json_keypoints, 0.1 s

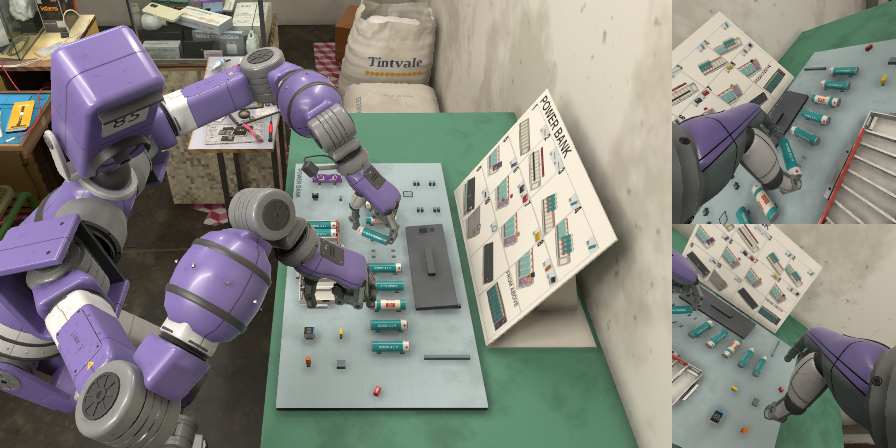R 509 -225 161, 0 -1 -100, 100 0 0, 51, tips 15 2 124, 15 92 126, 6 44 75, -10 41 66. L 572 29 68, -2 2 -100, -87 50 3, 40, tips 15 -8 125, 15 -83 125, 7 -44 64, -10 -42 57. Base. Camera 509 -857 911, -1 73 -68, 100 0 -1
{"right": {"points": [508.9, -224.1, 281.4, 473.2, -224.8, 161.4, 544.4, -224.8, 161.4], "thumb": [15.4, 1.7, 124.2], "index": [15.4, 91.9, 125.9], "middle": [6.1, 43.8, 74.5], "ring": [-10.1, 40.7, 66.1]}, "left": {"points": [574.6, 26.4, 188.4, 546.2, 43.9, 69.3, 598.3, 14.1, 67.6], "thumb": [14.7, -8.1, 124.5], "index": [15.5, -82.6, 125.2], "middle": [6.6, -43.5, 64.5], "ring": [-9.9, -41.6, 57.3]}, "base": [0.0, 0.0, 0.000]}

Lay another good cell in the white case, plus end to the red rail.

{"right": {"points": [509.0, -224.1, 281.3, 473.3, -224.9, 161.3, 544.5, -224.9, 161.3], "thumb": [15.3, 2.0, 124.8], "index": [15.5, 92.1, 125.8], "middle": [6.1, 43.9, 74.6], "ring": [-10.1, 40.8, 66.2]}, "left": {"points": [561.4, 27.1, 188.0, 543.9, 49.1, 69.1, 572.6, 14.4, 67.0], "thumb": [15.9, -22.6, 123.8], "index": [16.4, -68.7, 123.8], "middle": [6.5, -44.5, 63.8], "ring": [-9.9, -41.9, 56.6]}, "base": [0.0, 0.1, 0.000]}
